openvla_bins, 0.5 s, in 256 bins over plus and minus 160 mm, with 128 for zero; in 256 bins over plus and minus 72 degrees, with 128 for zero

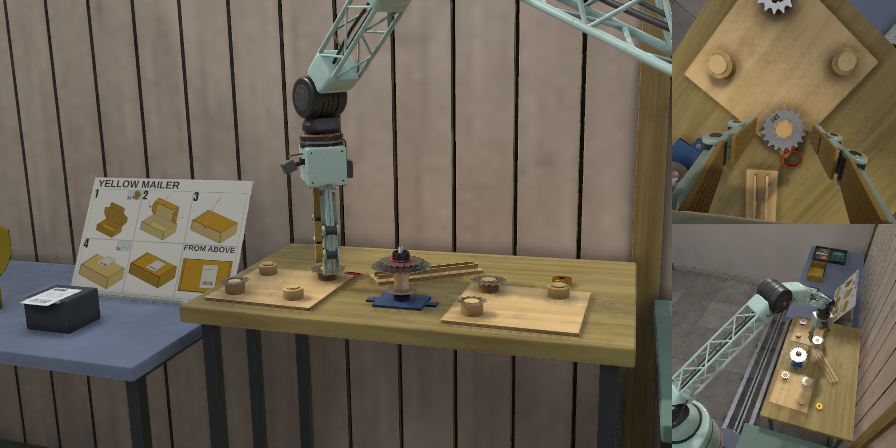R -19 72 1620, 4 98 21, -18 -20 96, 91. Base. Camera 463, -4 -98 -21

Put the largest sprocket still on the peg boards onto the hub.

128 130 129 128 128 128 91 128 128 128
